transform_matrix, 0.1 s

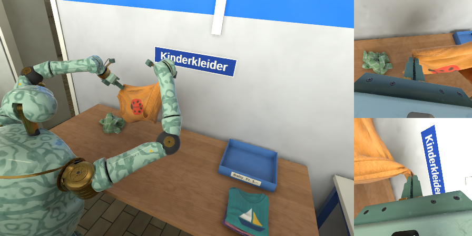R 657 -262 1335, 85 35 -40, 42 0 91, 2. L 657 46 1197, 62 -27 -74, -36 -93 4, 3. Base. Camera -220 -705 1665, 79 34 -51, 43 -90 6
right matrix: -0.315 0.421 0.851 0.657 0.938 0.003 0.346 -0.262 0.143 0.907 -0.396 1.335; gripper: 0.002
left matrix: 0.700 -0.357 0.618 0.657 -0.242 -0.933 -0.265 0.046 0.672 0.036 -0.740 1.197; gripper: 0.003
base: 0.000 0.000 0.000

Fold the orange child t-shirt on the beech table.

right matrix: -0.319 0.417 0.851 0.681 0.937 0.004 0.350 -0.262 0.143 0.909 -0.392 1.289; gripper: 0.000
left matrix: 0.695 -0.359 0.623 0.683 -0.241 -0.933 -0.269 0.045 0.678 0.036 -0.734 1.151; gripper: 0.000
